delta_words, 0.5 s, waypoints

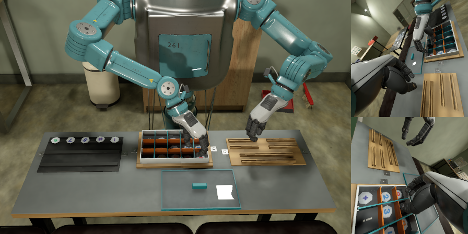R 71 737 693, 1 100 -2, 72 -2 -69, 33, tips 15 23 125, 24 70 125, 6 71 126. L 257 666 689, -1 100 0, 75 0 67, 12, tips 13 -33 124, 21 -61 125, 4 -61 125. Base. Camera 784, 1 66 75, 100 -1 0

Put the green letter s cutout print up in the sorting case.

R left 197 up 3 away 28 tipaway 1 cw 15 close 1t500500500i500500500m500500500 L right 0 open 1t500500500i500500500m500500500 B500500500
